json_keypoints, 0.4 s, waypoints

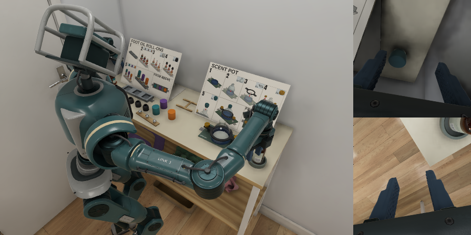R 515 -369 172, 0 0 -100, 99 13 0, 40. L 293 756 69, 27 12 -96, -46 89 -2, 72. Base. Camera 8 -782 855, 32 70 -64, 90 -44 -2
{"right": {"points": [515.2, -369.1, 292.0, 485.1, -373.3, 172.0, 544.7, -365.6, 171.9]}, "left": {"points": [260.8, 741.0, 183.6, 271.9, 796.4, 68.2, 314.4, 714.8, 69.8]}, "base": [0.0, 0.0, 0.000]}

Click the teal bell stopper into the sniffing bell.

{"right": {"points": [515.0, -368.9, 292.0, 485.1, -373.3, 172.0, 544.7, -365.6, 171.9]}, "left": {"points": [273.0, 747.9, 167.2, 284.1, 803.5, 51.8, 326.7, 721.9, 53.3]}, "base": [0.1, -0.1, 0.000]}
